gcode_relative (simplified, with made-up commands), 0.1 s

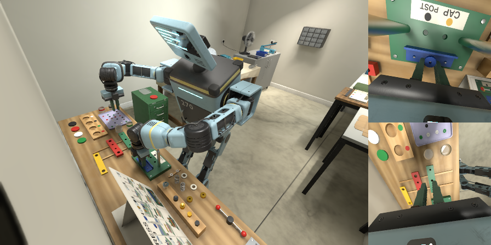R 416 -342 221, -1 -1 -100, -99 10 1, 15. L 472 -30 45, -2 1 -100, 14 99 0, 26. Base. Camera 804 539 761, -62 -54 -58, -68 73 5

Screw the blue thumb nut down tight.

T2 G91 G1 X-0.5 Y-1.3 Z0.0 A-0.1 B0.0 C-10.2 S24.1
